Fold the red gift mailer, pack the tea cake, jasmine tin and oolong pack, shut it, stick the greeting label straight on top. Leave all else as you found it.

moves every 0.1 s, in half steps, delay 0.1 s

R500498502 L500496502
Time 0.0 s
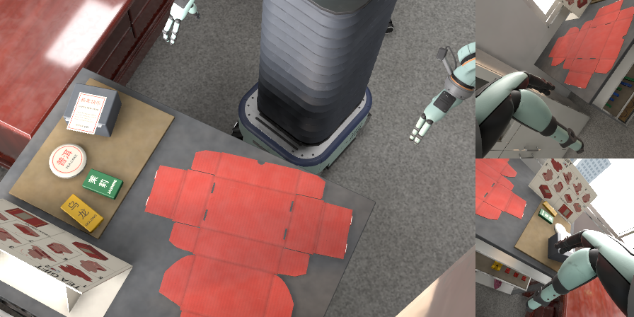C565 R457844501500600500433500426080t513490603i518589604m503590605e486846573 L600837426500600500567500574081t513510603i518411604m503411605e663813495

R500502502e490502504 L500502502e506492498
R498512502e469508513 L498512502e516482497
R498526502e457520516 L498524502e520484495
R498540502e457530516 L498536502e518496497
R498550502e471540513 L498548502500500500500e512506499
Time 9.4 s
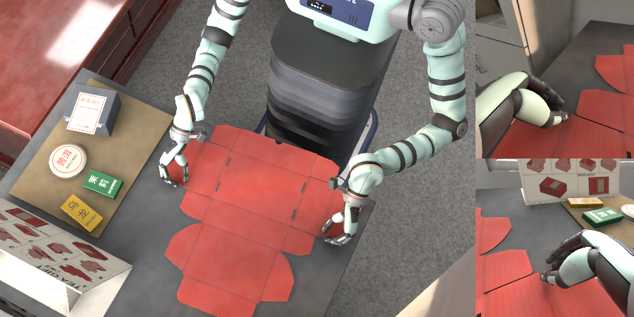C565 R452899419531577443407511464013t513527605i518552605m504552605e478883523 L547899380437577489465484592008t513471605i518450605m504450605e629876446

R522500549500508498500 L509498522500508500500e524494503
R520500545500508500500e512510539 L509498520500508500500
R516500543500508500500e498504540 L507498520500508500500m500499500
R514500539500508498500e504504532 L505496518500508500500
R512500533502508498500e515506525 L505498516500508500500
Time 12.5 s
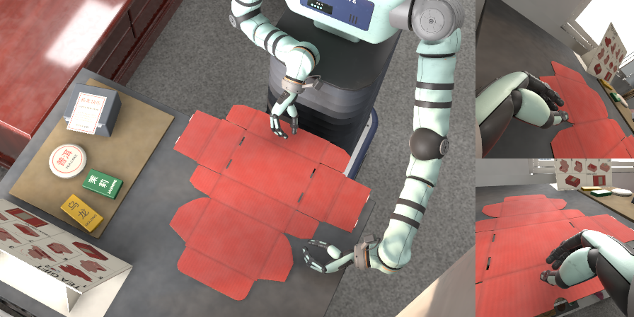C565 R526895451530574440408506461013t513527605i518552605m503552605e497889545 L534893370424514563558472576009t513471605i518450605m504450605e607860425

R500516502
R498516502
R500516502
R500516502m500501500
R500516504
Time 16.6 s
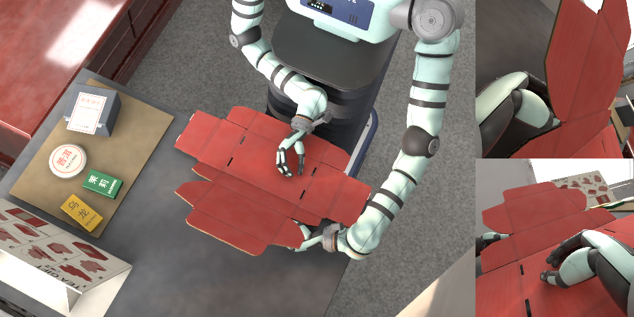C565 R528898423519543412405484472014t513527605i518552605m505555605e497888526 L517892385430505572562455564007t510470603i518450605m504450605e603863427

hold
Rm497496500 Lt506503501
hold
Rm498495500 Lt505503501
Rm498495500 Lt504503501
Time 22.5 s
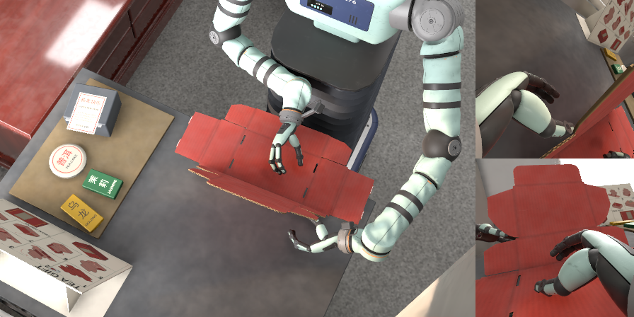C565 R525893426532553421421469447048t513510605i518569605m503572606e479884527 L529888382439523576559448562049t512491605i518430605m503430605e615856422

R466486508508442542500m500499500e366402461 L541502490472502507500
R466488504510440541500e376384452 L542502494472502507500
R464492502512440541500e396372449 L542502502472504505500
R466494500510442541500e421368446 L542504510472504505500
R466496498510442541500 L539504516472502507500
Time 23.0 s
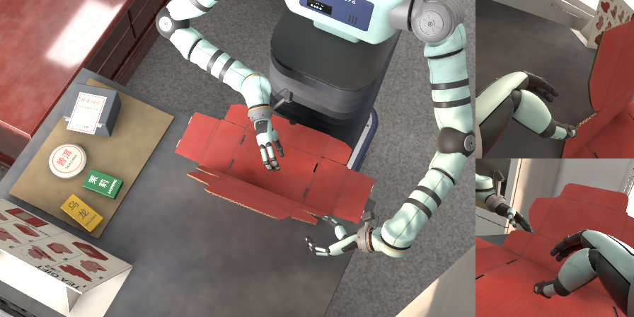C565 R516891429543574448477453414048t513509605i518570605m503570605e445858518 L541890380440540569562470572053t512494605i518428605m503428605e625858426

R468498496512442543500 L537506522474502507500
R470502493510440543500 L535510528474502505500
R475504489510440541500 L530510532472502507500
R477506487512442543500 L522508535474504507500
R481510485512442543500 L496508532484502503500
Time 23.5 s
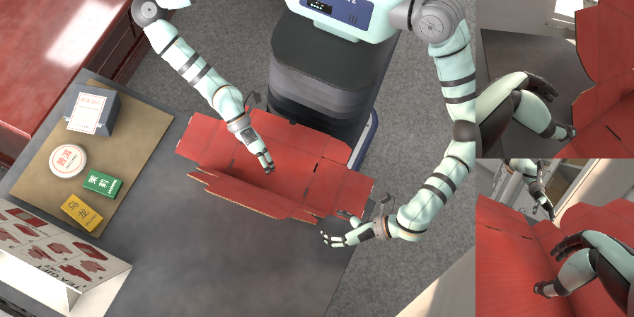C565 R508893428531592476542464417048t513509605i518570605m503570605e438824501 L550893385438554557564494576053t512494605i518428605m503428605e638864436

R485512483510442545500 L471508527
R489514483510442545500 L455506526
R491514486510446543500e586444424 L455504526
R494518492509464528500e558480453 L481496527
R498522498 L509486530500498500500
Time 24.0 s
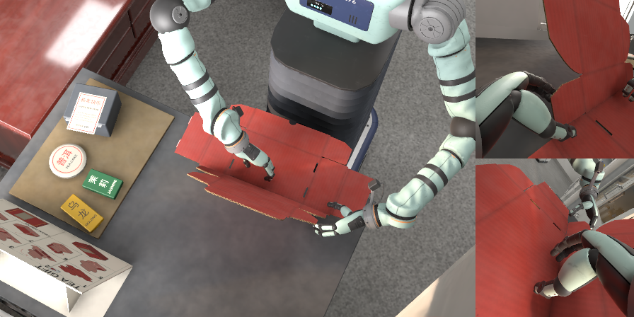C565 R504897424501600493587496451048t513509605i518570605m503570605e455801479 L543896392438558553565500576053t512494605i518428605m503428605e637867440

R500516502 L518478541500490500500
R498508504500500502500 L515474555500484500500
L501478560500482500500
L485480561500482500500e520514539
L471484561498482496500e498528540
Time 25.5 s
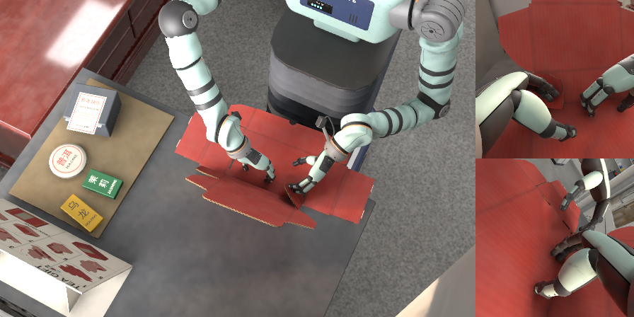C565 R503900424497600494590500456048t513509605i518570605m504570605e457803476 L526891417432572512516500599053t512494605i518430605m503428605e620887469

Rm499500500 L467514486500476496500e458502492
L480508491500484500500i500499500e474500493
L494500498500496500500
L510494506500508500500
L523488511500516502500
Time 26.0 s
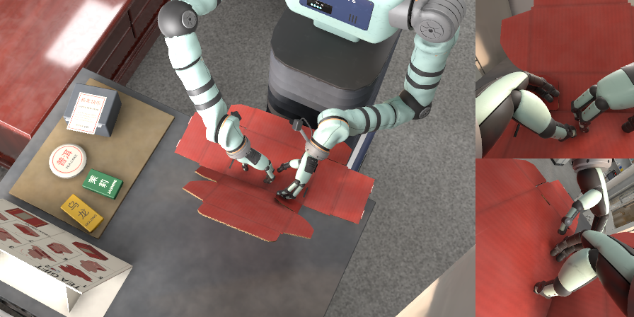C565 R503900423497600494590500456048t513509605i518570606m503570605e457802477 L518894414433574500500500600053t512494605i518429606m503428605e611887469

L529486511500520502500
L531486512500522502500
L534488506502520504500i500499500
L534492502502520508500
L534494500502522510500
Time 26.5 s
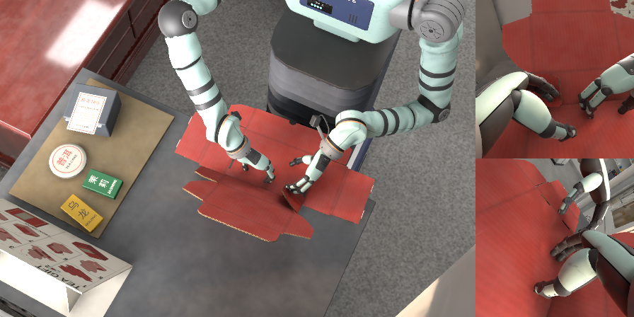C565 R503900423497600494590500456048t513509605i518570606m503570605e457802477 L526891417432573512517500599053t512494605i518429605m503428605e624885464

Ri500499500 L536492498504522510500
Ri499500500 L534492494504520508500
L531496489504520508500
L529498485504522510500
L529498483504522510500
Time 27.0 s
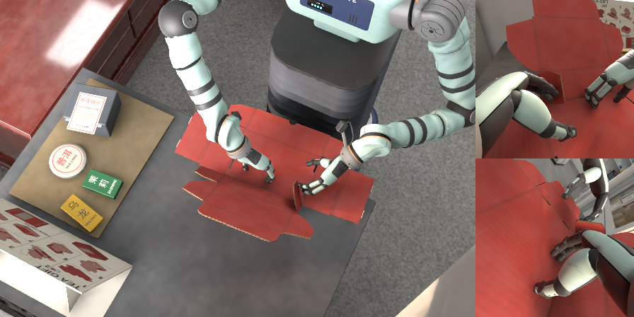C565 R504900424497600494590500456048t513509605i517569605m503570605e457803477 L535890417430566527536500593054t512494605i518428605m503428605e641876456

Ri501500501 L533500474507520510500
L536502464507520512500
L526498469505512510500
L511498487
Ri500501500 L500498500
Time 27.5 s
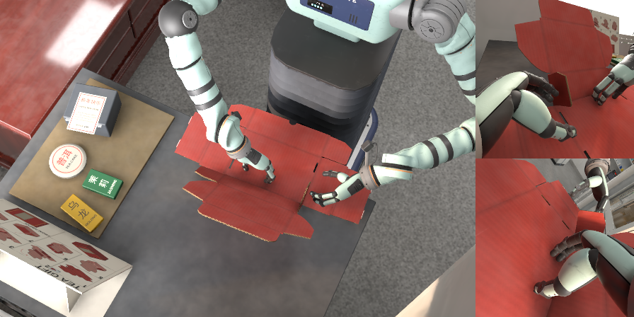C565 R504900423497600494590500457048t513509605i518569606m503570605e457802477 L544890410430557542551500586054t512494605i518428605m503428605e652860443

hold
hold
hold
Ri501501500 L527496517484502501500
L554494535470502503500
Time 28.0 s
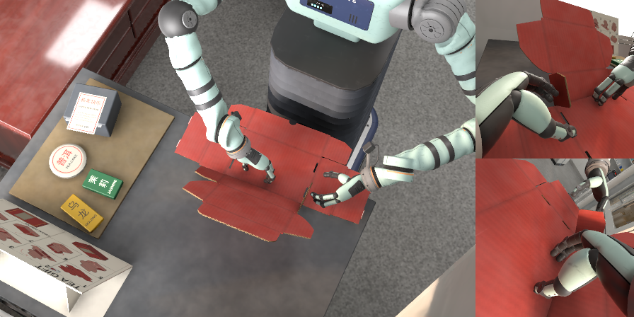C565 R504900423497600494590500456048t513509605i518569605m503570605e457802477 L544890410430557542552500586054t512494605i518428605m503428605e652859443

Ri500501500 L562494547464504502500
Ri500501500 L555496553464504502500
L551498557464504502500
L547500560464504502500
L541502564464504504500
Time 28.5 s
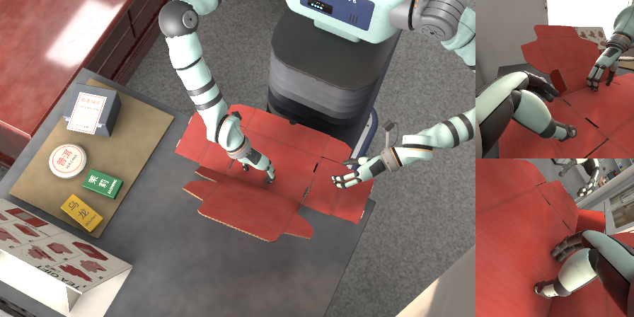C565 R504900423497600494590501456048t513509605i518570605m503570605e457803477 L559889421429567524554528580054t512494605i518428605m503428605e667855459

L535502568466504504500
L526506573466504502500
L516510575464504502500
Ri500501501 L498516572464504502500
L481520567466506502500
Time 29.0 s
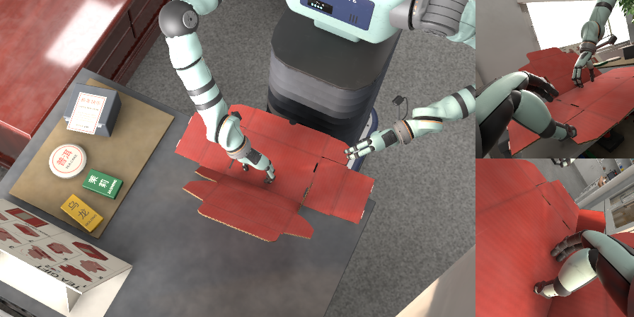C565 R504900423497600494590501456048t513509605i518570605m503570605e457803477 L568891438428570503555554564054t512494605i518428605m503428605e675852479

L463524554466506502500
Ri501501501 L448526539466504504500
L437526525466504502500
L433524515466504502500
L432522505466504502500
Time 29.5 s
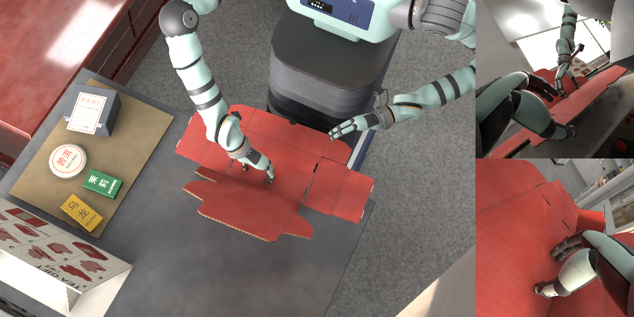C565 R503900423497600494590500456048t513509605i518570606m503570605e457803477 L557898451426565483555573540054t512494605i518428605m503428605e666864491

L436514499468504500500
L462490498480504501500
L488466501494502500500
L500454500500500496500
L498450498502500496500t500499500
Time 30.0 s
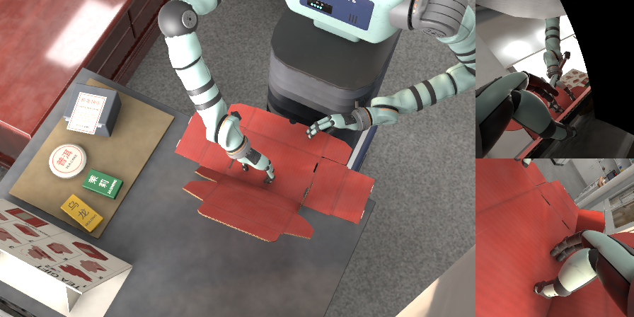C565 R503900423497600494590500456048t513509605i518570606m503570605e457803477 L544898451425559471555581521054t513495605i518428605m503428605e656874491

Ri500502500 L494450492502500494500t500498500
L491450482502500494500t499497500
L485452471502500494500t499495500
Ri501502500 L480458461504500494500
L476466451502500492500t497493500
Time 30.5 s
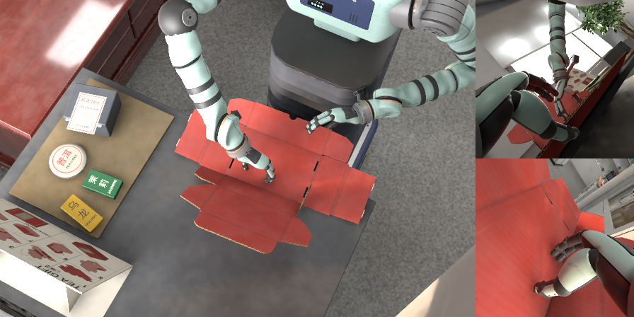C565 R504899424497600494590500456048t513509605i517570605m503570605e457802477 L542886448428563472559577523057t515497604i518428605m503428605e655875491

L475476447502500492500t497493500
Ri502501500 L473488447502500494500t496491500
L473498449502500494500t496490500
Rt500500499 L476508453500500494500t496489500
Ri503500501 L480514461500500494500t496489500
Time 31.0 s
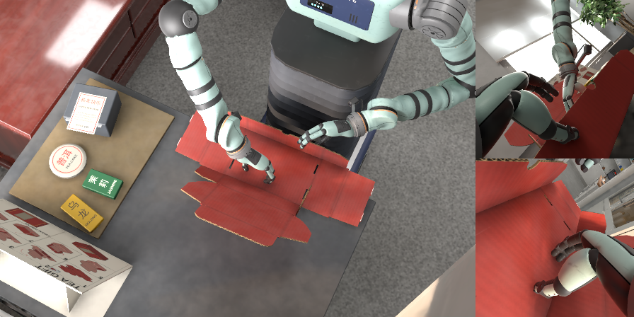C565 R503900423496600494590501456048t513509605i517571605m503570605e457803476 L536882434432569474564573525057t514497604i518428605m503428605e647879479

Rm501500500 L486516469
L489516477500500498500t496492499
Rt500500501i503499501 L493512486
L496508492500500498500t496496499
Ri503498501 Lt497499500
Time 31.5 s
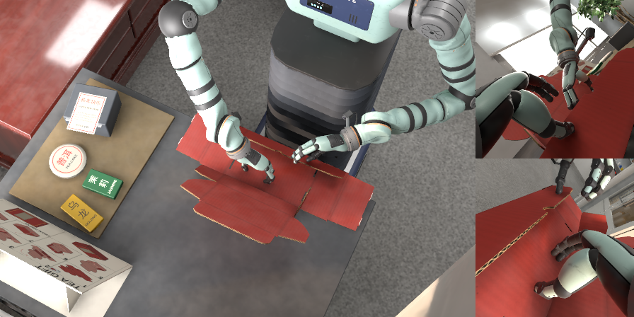C565 R503900423496600494590500456049t513509604i517571605m504570605e457802477 L533886427434571475566570526048t512488604i518428605m503428605e644880471

Lt497501500
Lt497502500
Ri503498500 Lt497504500
Lt497505501
L500500500t497506501
Ri502497500 L505490512498500502500t498507500
Ri501497500 L513480527498500504500t498507500
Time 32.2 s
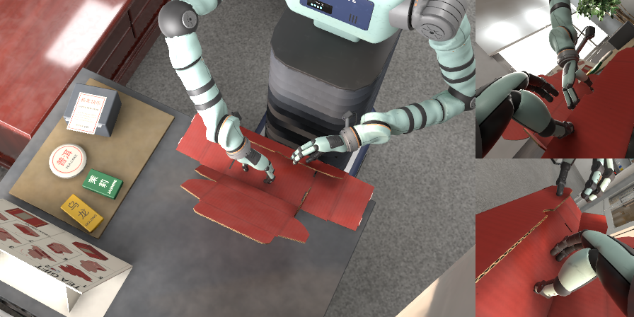C565 R503900423497600494590500456048t513509605i519571605m504570605e457803477 L533885427435571475567570526049t512489605i518428605m503428605e643880471

L520478543498500506500t499506500
L525482555498500508500
L529494564498500510500
L527506561496500508500t500501499
Ri501497501 L516506539498500504500t502498500
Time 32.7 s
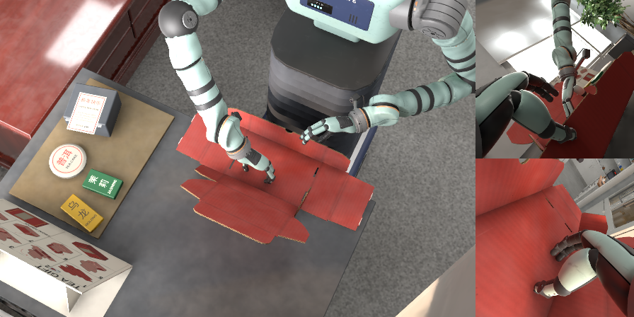C565 R503900423497600494590500456048t513509605i518570605m504570605e457803477 L539882440430566473562575524056t511496605i518428605m503428605e650878483

L505502514500500502500
Ri501496501 Lt502498500
hold
L504500500
Ri500496500 L532508496500500502500
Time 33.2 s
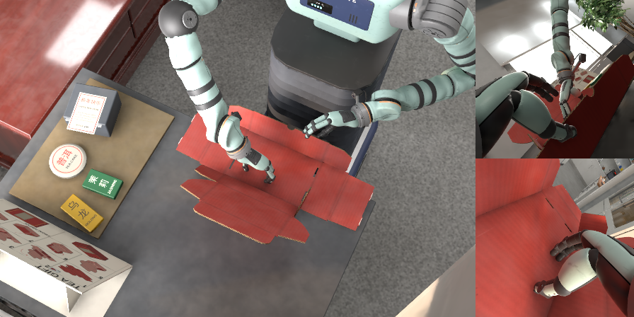C565 R504900423497600494590500456048t513509605i518570606m504570605e457803477 L540882443429565472561576524054t513494604i518428605m503428605e652877488

L563518489498498504500
L571524481498498504500
L561526473498498504500
L538526462498496504500
Ri501497500 L516524455
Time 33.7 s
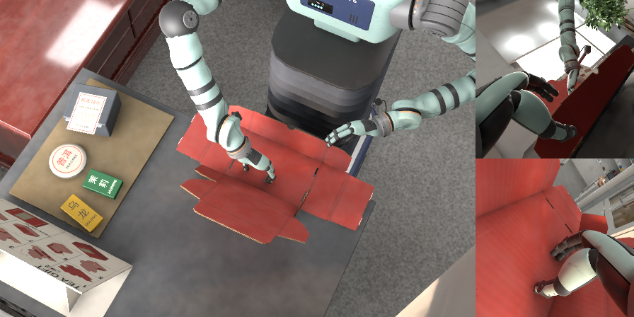C565 R504900423497600494590500456048t513509605i517570606m504570605e457803477 L556888438428562470558578524054t513494604i518428605m503428605e666865484

L502508456500502500500
L494490464500506500500
L485486473500510500500
L481486479500516498500
L481486481500518496500t500499500
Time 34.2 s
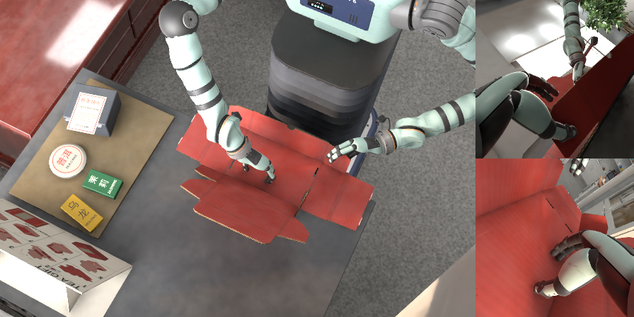C565 R504900423497600494590500456048t513509605i518570605m504570605e457803477 L555889428426562475558579520054t513494604i518428605m503428605e666862470

L477486483500520496500
Ri501497500 L463482484502526496500
L451480484506532496500t499497500
L444482489512528497500
L442486499516524495500t500496500
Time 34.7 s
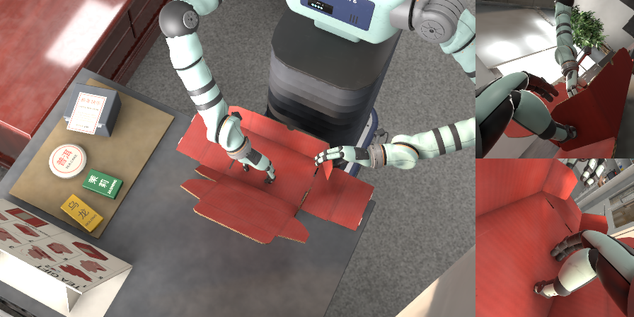C565 R504900423497600494590500456048t513509605i518570605m504570605e457803477 L545885423424564494564576508055t513495604i518428605m503428605e661851444

L445490515518526493500
L451494526518528493500t500496500
L460498532516528493500
L468504536514526491500
L478508537512522491500
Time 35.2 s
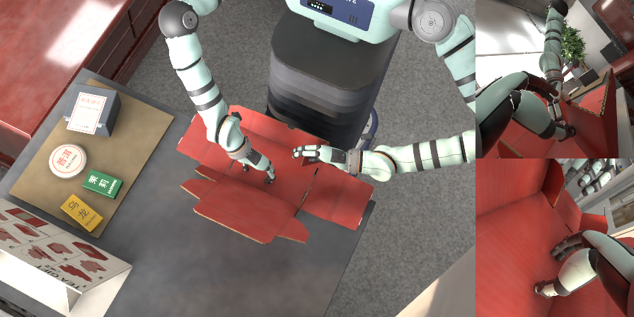C565 R504900423497600494590500456048t513509605i518570605m504570605e457802477 L533885429430567523570571504052t512492604i518428605m503428605e645841424

L484510537510520493500t501499501
L490512536508520492500
L494510532506518490500
L497506520504512494500t502501500
Ri500496501 L500498504500502498500
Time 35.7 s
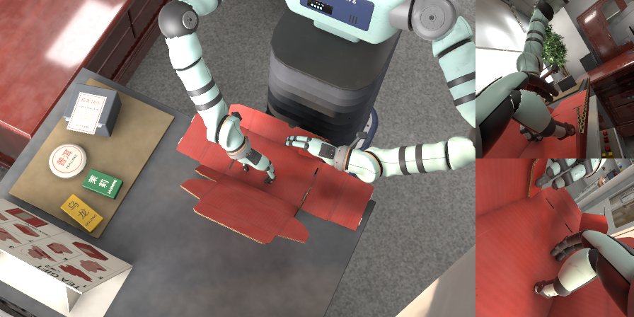C565 R504900423497600494590500456048t513509605i518570605m504570605e457802476 L530888439441569540575566497051t512491605i518428605m503428605e635836417

L503488480494488506500
L508478460489476511500t501502500
L518478455485470511500
L528484455483468511500t500502500
L538490462484468509500
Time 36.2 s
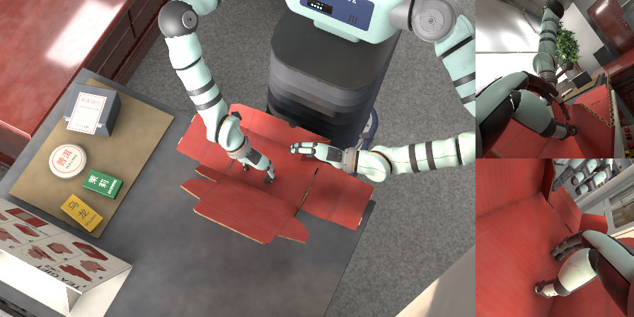C565 R504900423497600494590500456048t513509605i517570606m504570605e457802477 L533885430431568524570571504052t513493605i518428605m503428605e642839421

L546498470482468507500
L549502484480474507500
Ri501497500 L546504492482482503500t499500500
L521496487489502489500
L493486480497520474500
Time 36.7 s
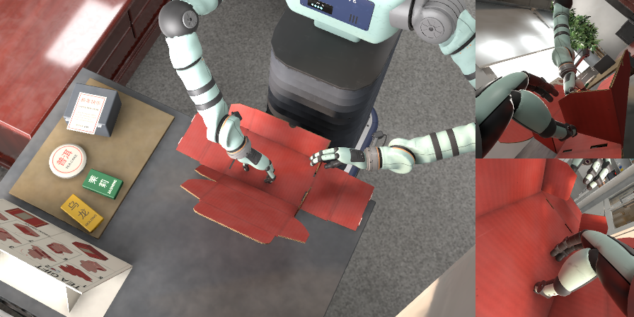C565 R504900423497600494590500456048t513509605i517570606m504570605e457802477 L545885423426567498567574507053t513493605i518428605m503428605e658847438

L481482471502528464500
Ri501497500 L481480471504530462500
L483478471504530462500
L483478473502530462500
L481478473502530462500
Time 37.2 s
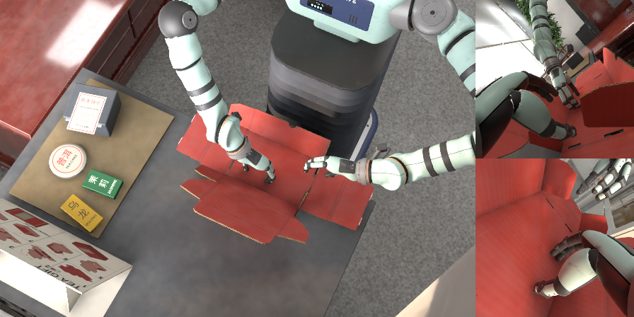C565 R504900423497600494590500456048t513509605i518570605m504570605e457802477 L541881416451586515585551487053t512493605i518428605m503428605e642817416

Ri501497500 L481480471502530460500
L479480473502530460500
L479480473502530460500e378426494
L479482475500530460500e380450500
L479482477500528462500e398474505
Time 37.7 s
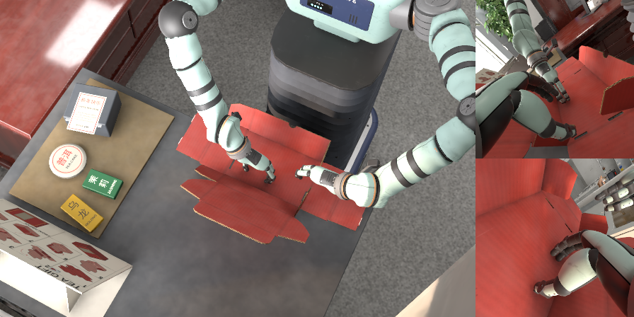C565 R504900423497600494590500456048t513509605i518570605m504570605e457802477 L537877408489596525590520463053t512493605i518428605m503428605e614793409

L487488487499518476500e442496503
Ri501496500 Le476500501
Rt500499499 L502496502500500498500
hold
L498498500t500499500i500503500m500503500
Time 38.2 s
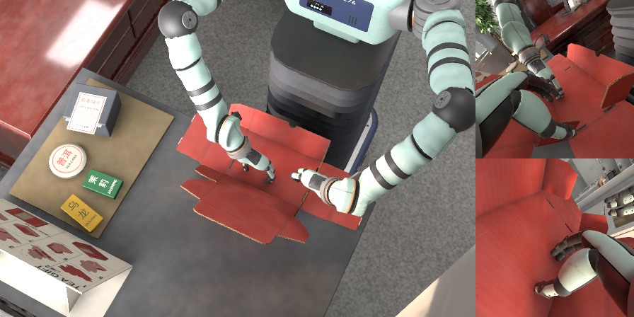C565 R504900423497600494590500456048t513509605i518570605m504570605e457802476 L536876406505596526588508453053t512493605i518428605m503428605e600789410

L498520502t500497500i500505500m500505500
Ri500496501 L500538502500502500500m500505500
L500548500t500497500i500505500m500505500
L500548500500500500500t500497500i500505500m500505500
L500540502t500496500i500505500m500505500
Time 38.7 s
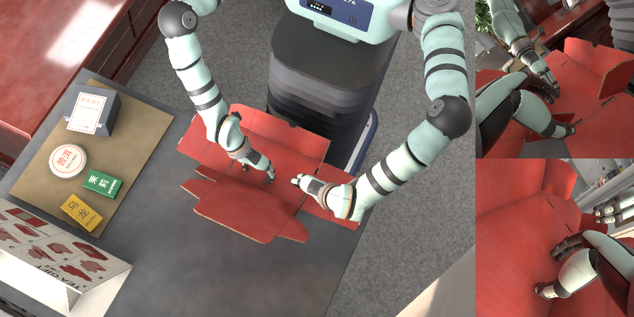C565 R504900423497600494590500456048t513509604i518570605m504570605e457802476 L536884405506596526588508453045t513491605i518433605m503434605e599795409

L500528502i500505500m500505500
L498516504t500496500i500505500m500505500
L494506506t500495500i500505500m500505500
L494500506i500505500m500505500
L494498506t500495500i500505500m500505500
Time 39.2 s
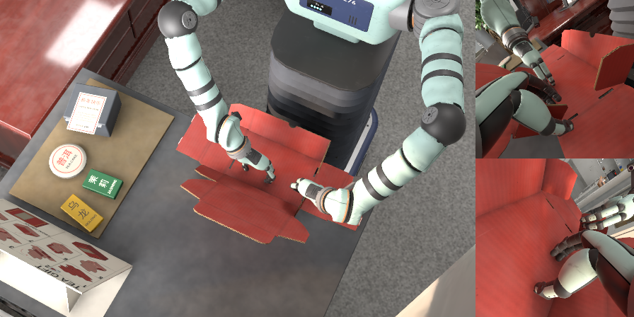C565 R504900423497600494590500456048t513509604i518570605m504570605e457802477 L535890406505596526588508453032t513485605i518441605m503441605e597800408

L494496506500494498500t500494500i500505500m500505500
L494496504498488496500t500494500i500505500m500505500
L494498504498486496500t500494500i500505500m500505500
L492498506498486498500t500494500i500505500m500505500
L492496504498486498500t500494500i500506500m500505500
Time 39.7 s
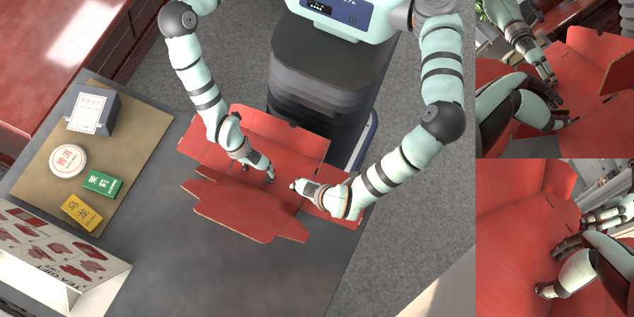C565 R504900423497600494590500456048t513509604i518570606m504570605e457802476 L533890407506596526592505460017t513478605i518448605m503448605e597799408

L494498504498486496500t500494500i500506500m500505500
L494498504498486496500t500493500i500506500m500505500
L494498506498486496500t500493500i500506500m500505500
L494498504498486496500t500493500m500505500
L492498504498484498500t500494499
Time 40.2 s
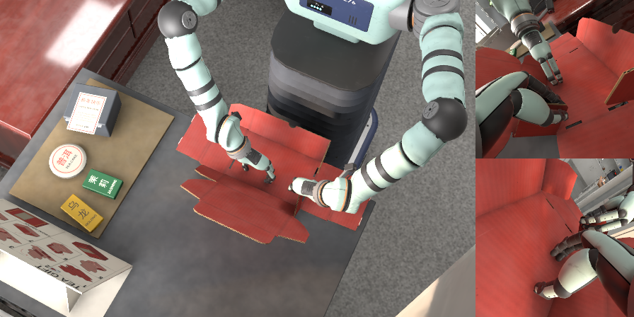C565 R504900423497600494590500456048t513509604i518570606m504570605e457802476 L532890408505597525596502473002t513469605i518456606m503455606e597797409

L490500507494478496500t502483493i499511495m500505497
Ri501497500 L488504509492472496500t504469483i497521489m501510493
L491504512490474498500t507460472i497527482m501515490
L495504512488478501500i496526483m501514491
L495506514488482503500i496527483m500515491
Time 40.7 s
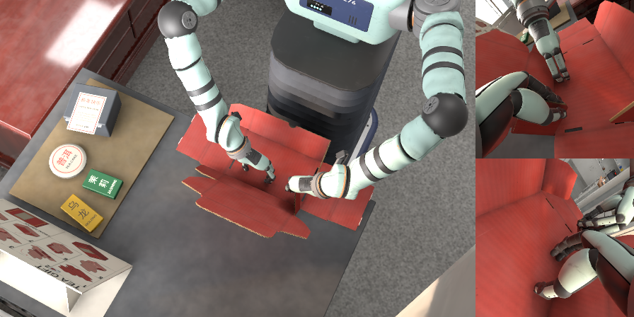C565 R504900423497600494590500456048t513509604i518570605m504570605e457802476 L529892409503598519600498495000t513466604i518458605m505456605e596793409

L495506514488482503500t507462474
Ri501497500 L497506512486482503500i497528483
L497508512486482505500
L495510512486484507500
L496510510488484507500
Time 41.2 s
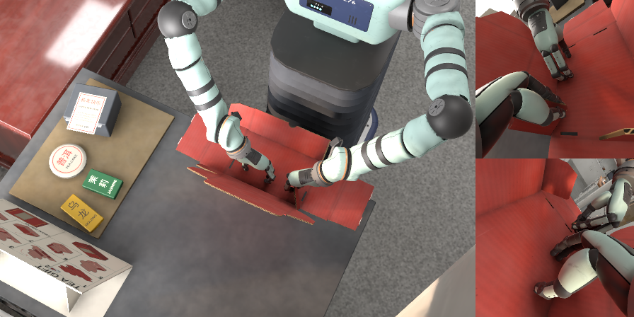C565 R504900423497600494590500456048t513509604i518569605m504570605e457802476 L528894411497600506599502512000t512466604i518457606m503456605e599794409

Ri500497500 L496510508490482505500
L496510508490484505500
L496512508490486507500
L496514506490486507500
L496516506490484509500
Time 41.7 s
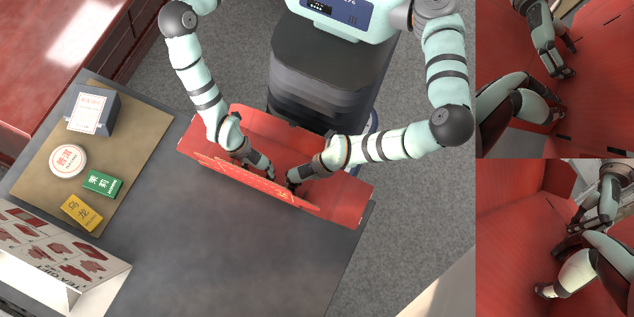C565 R504900423497600494590500456048t513509604i518570605m504570605e457802476 L527897413492599494596510526000t511466604i518457606m503456605e602801407

L496520504490484509500
Ri501498501 L496520502494490506500
L498518502t508463475i497529482
hold
L500512500502500500500t508462474i497528482
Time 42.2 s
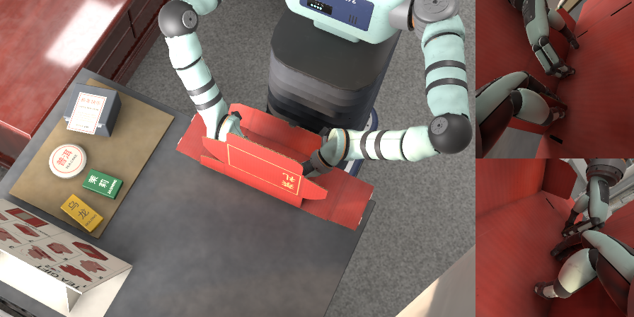C565 R504900424496600494590501456048t513509604i518570605m504570605e457802476 L526900413488598486593516534000t512465604i518457606m503456605e603810407

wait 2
R478492531506518490500t500498501i501500501m500502500
R455474560511536479500i501501501
R443464567513542475500i500502500
R439466567513542473500i499502499
R433468561513542471500
